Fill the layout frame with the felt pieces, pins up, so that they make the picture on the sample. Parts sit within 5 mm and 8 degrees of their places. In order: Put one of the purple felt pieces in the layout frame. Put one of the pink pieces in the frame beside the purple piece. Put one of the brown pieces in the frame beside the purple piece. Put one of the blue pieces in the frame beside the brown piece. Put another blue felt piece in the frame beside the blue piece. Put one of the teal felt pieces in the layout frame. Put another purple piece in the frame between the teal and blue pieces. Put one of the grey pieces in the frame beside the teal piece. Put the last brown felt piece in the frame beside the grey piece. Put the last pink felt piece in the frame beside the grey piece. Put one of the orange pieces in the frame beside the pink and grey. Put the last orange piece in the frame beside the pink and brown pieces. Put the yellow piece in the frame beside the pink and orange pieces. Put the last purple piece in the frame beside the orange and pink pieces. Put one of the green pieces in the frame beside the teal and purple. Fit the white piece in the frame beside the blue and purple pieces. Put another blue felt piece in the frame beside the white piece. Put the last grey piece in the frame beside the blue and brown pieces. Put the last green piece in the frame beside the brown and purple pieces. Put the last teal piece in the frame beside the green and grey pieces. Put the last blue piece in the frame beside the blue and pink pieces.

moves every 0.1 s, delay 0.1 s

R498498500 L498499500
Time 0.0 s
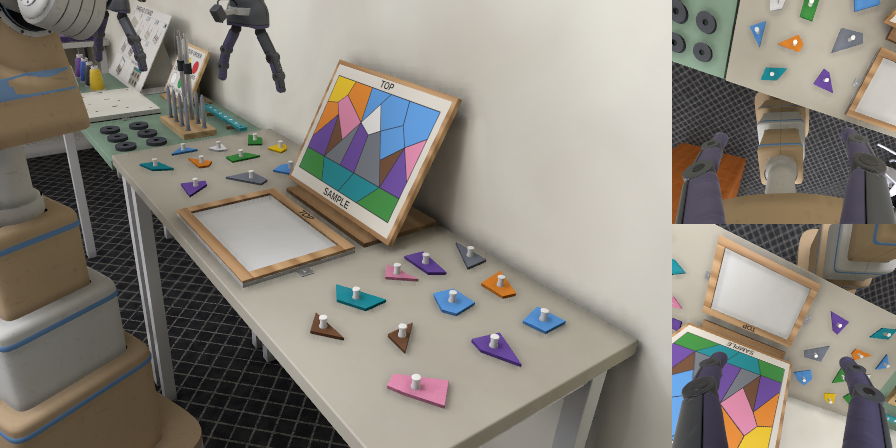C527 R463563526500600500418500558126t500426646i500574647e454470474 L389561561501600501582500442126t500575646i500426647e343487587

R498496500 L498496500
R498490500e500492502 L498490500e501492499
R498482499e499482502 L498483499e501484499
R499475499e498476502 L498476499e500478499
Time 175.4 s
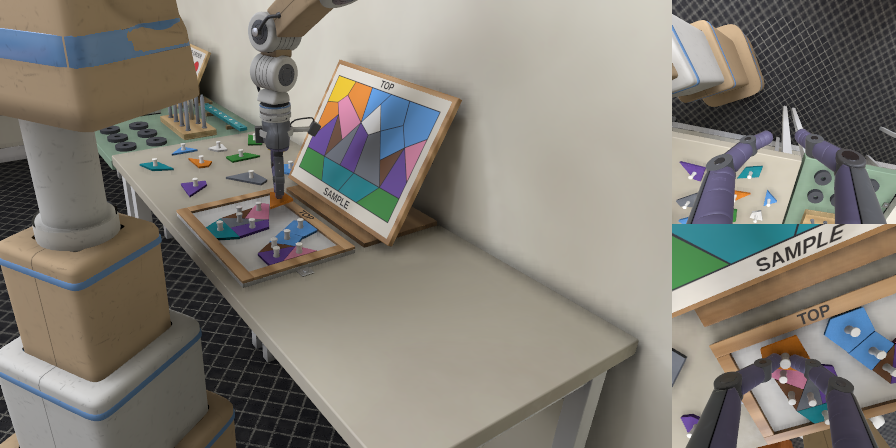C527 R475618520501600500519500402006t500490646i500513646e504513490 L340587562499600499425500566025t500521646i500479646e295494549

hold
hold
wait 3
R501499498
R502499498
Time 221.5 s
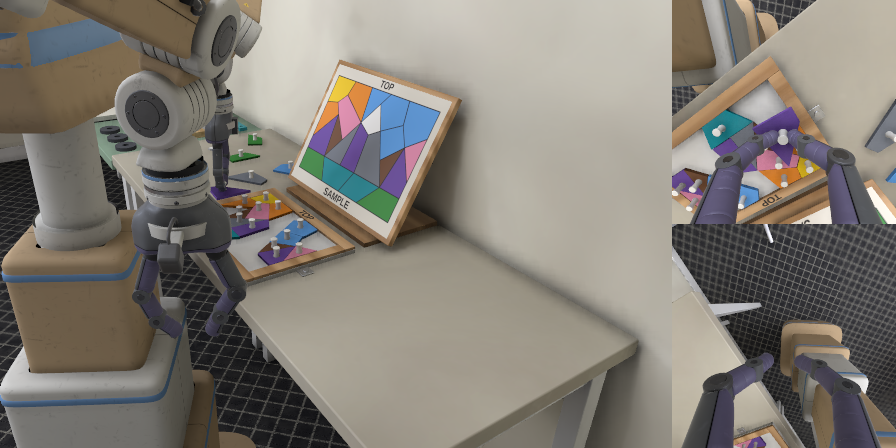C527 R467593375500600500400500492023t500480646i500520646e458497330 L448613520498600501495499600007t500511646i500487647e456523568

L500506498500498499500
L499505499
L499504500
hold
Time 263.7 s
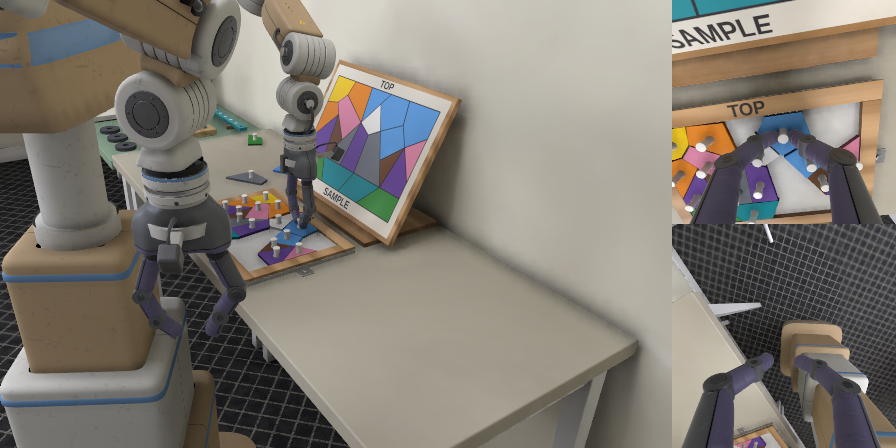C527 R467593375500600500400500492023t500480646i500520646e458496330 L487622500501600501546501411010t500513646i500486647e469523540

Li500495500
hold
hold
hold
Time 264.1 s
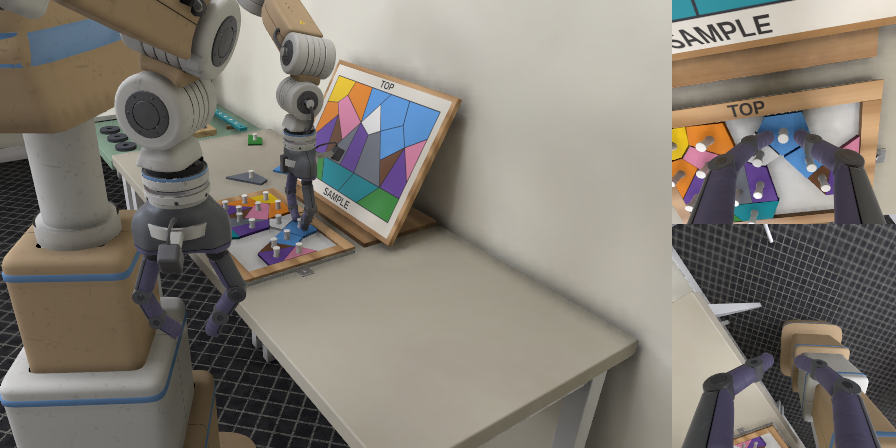C527 R467593375500600500400500492023t500480646i500520646e458496330 L487622500501600501546501411023t500520646i500480647e469523540

hold
L499493501
L498487501
L494485503
L488487505
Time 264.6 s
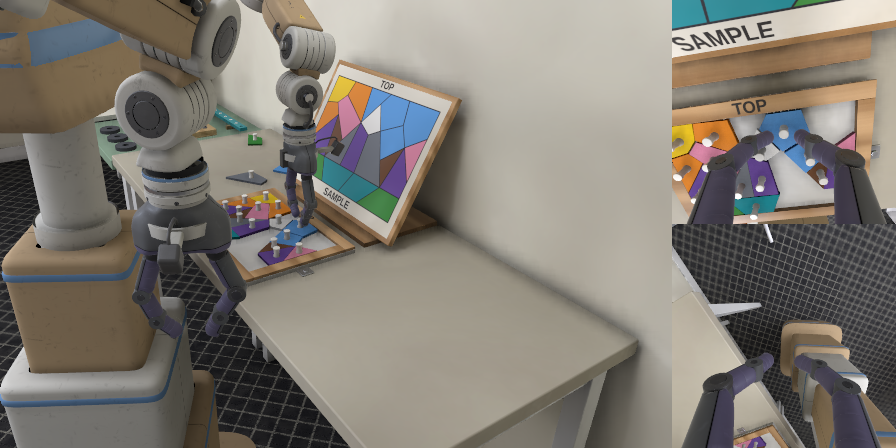C527 R467593375500600500400500492023t500480646i500520646e458496330 L487619500501600501546501411023t500520646i500480647e469521540

L483491507500499500500
L481497508
L482500507500499500500
L484500505500499500500
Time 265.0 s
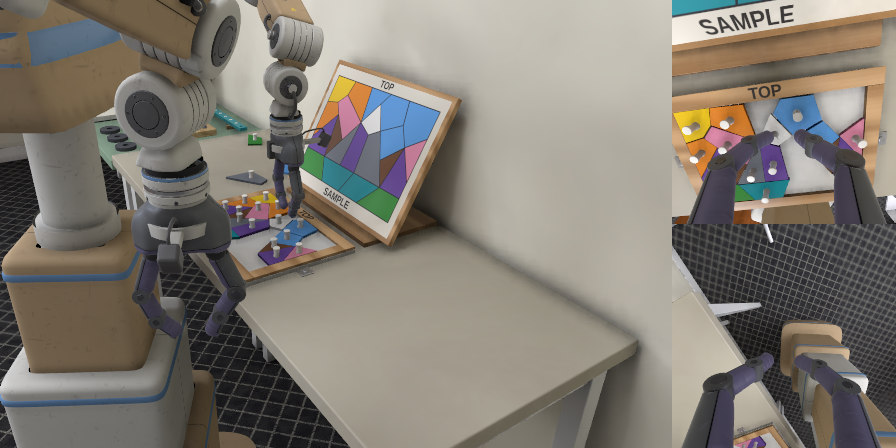C527 R467593375500600500400500492023t500480646i500520646e458496330 L480617503501600501547500412023t500520646i500480647e468520546

L489501504
L494503502
L497503501
L499503501
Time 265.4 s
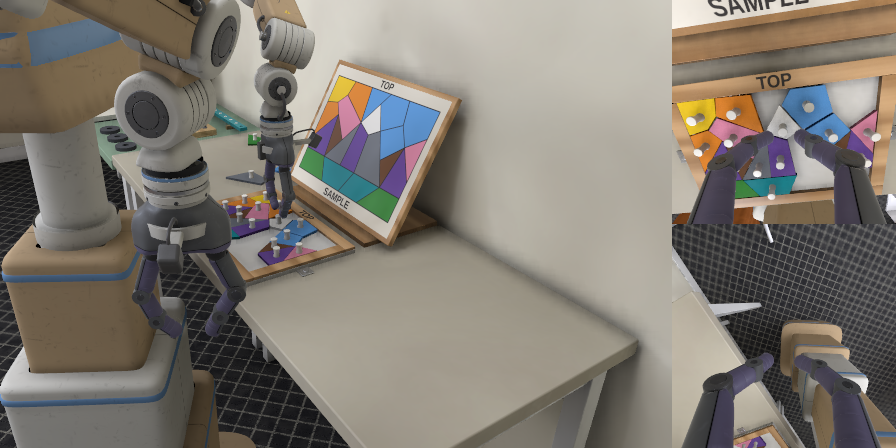C527 R467593375500600500400500492023t500480646i500520646e458496329 L477618504501600501548501412023t500520646i500480647e467521548

hold
hold
hold
L499501500
L499504500
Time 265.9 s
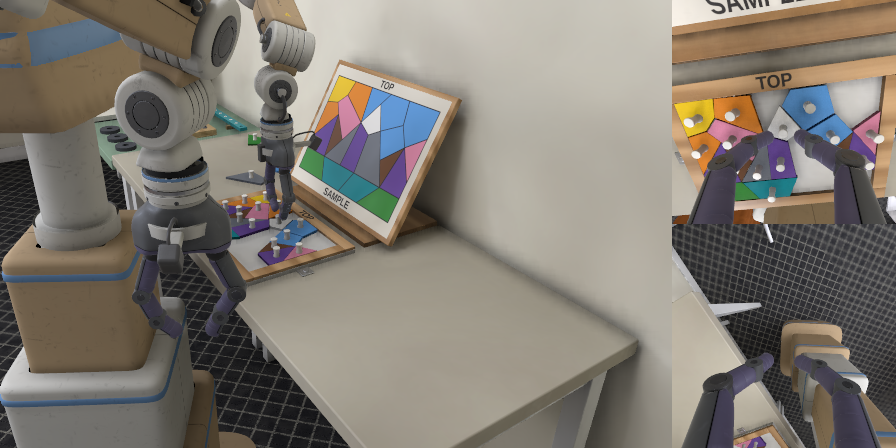C527 R467593375500600500400500492023t500480646i500520646e458496330 L477619504501600501547501412023t500520646i500480647e467522548

L498505500
L499505501
L499504501
L498503501
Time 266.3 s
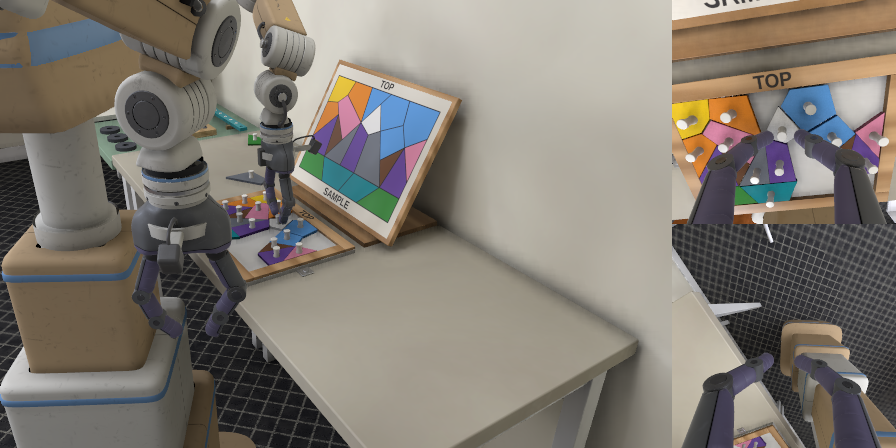C527 R467593375500600500400500492023t500480646i500520646e458496330 L477621504501600501548501412023t500520646i500480647e467523547

hold
L499500501
hold
hold
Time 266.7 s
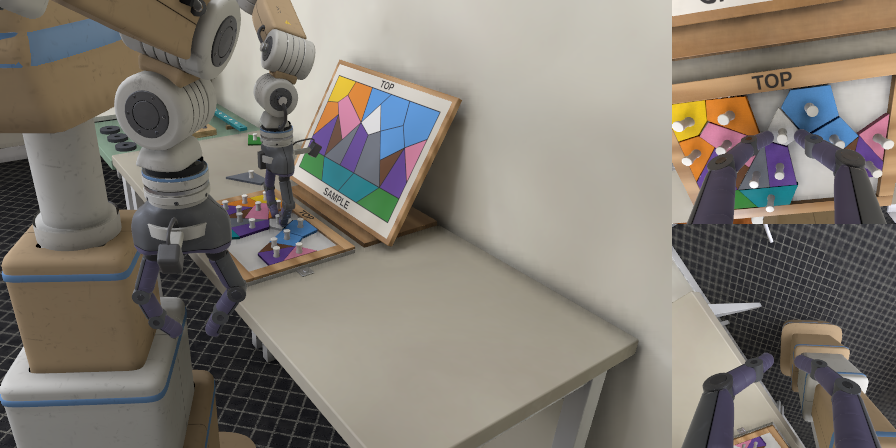C527 R467593375500600500400500492023t500480646i500520646e458496330 L477622504501600501547501412023t500520646i500480647e466524547

hold
Lt500495500i500505500
hold
Lt500495500i500505500
Lt500495500i500505500
Lt500495500i500505500
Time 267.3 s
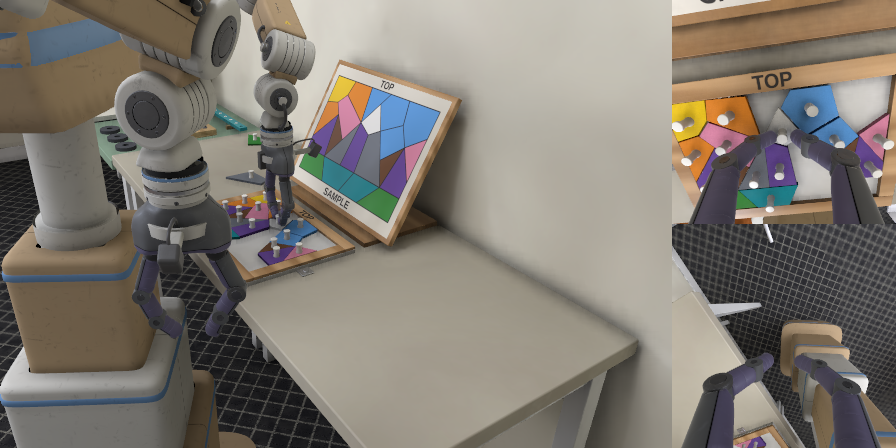C527 R467593375500600500400500492023t500480646i500520646e458496330 L477622504501600501547501412014t500515646i500485647e466524547

Lt500495500i500505500
Lt500498499i500504498
Lt500497498i500505497
Lt500495498i500508497
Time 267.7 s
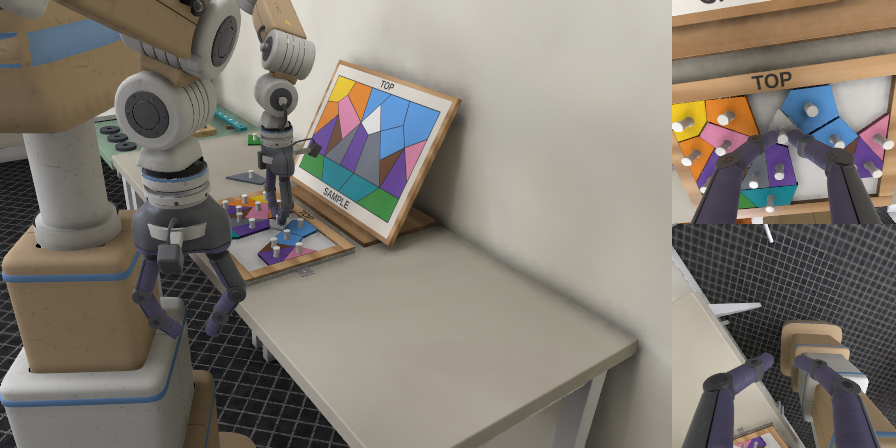C527 R467593375500600500400500492023t500480646i500520646e458496330 L477622504501600501547501412008t500512647i500487647e466524547

Li500507498
hold
hold
hold
